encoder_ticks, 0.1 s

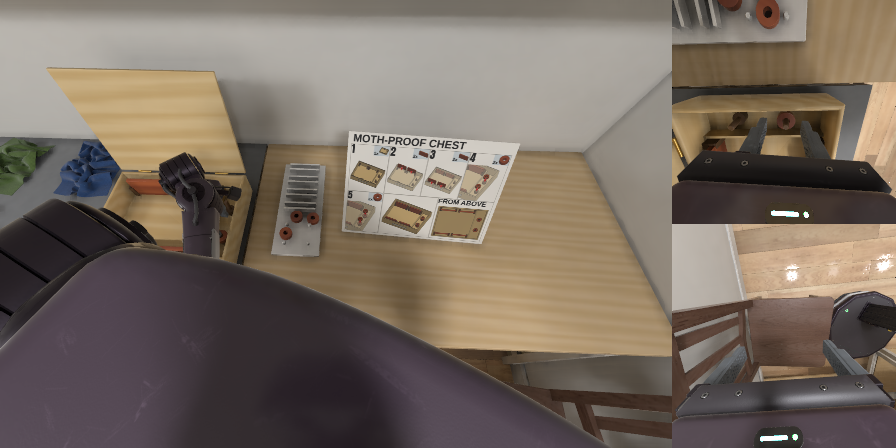R joints -3 2 91 98 18 -101 -133, 30 -609 913, 0 0 -100, -42 91 0, 110. L joints -9 -1 39 108 26 -101 44, 292 475 915, 0 0 -100, -95 -33 0, 48. Torso joints 875. Base. Head 27 61. Camera 110 30 1569, 43 22 -87, 46 -89 0
2012,2070,3080,3165,2251,903,532,110,1942,2032,2497,3282,2341,898,2554,48,875,0,0,2048,2361,2741

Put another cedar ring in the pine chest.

2012,2070,3080,3165,2251,903,532,110,1938,2023,2453,3294,2310,899,2524,48,875,0,0,2048,2361,2741
